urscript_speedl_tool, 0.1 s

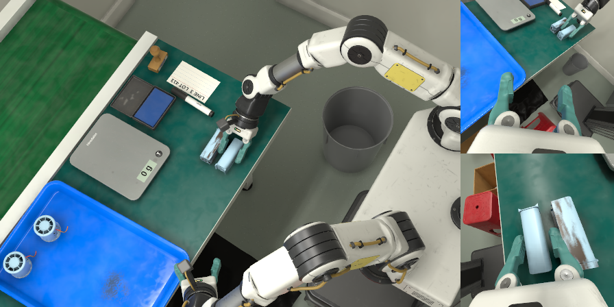R -85 1626 695, -38 72 -58, -84 0 54, 37. L -154 1508 369, -13 61 78, 99 4 13, 72. Camera 1642, -5 92 39, 100 5 0

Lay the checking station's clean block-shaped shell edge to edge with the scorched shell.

speedl(in_tool([0.016, 0.011, -0.014, -0.08, 0.01, -0.12]), a=5) # right
rq_move(122) # right
speedl(in_tool([0.000, 0.000, 0.000, 0.00, 0.00, 0.00]), a=5) # left
rq_move(0) # left
